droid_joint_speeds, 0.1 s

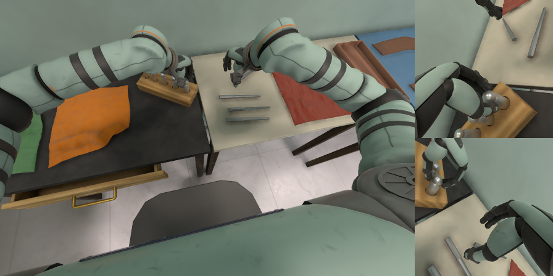R joints 48 56 -32 129 75 -106 87, 487 -179 913, 5 1 -100, 98 17 5, 51, tips 13 7 105, 18 71 106, 3 71 105. L joints 79 33 -67 96 72 -73 61, 534 -40 866, 0 0 -100, -76 66 0, 21, tips 12 -21 105, 20 -54 106, 5 -55 105. Torso joints 200. Base. Camera 151 -16 1295, 36 -11 -93, -21 -98 4

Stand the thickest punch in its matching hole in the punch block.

[0.13, -0.23, -0.17, -0.18, -0.14, -0.05, 0.04, 0.65, 0.000, 0.025, 0.001, 0.000, -0.024, 0.001, 0.000, -0.038, 0.000, 0.23, 0.31, 0.16, 0.20, 0.41, -0.27, 0.16, 0.53, -0.001, 0.056, 0.000, 0.000, -0.054, -0.001, 0.000, -0.055, -0.001, 0.001, 0.000, 0.000, 0.00]
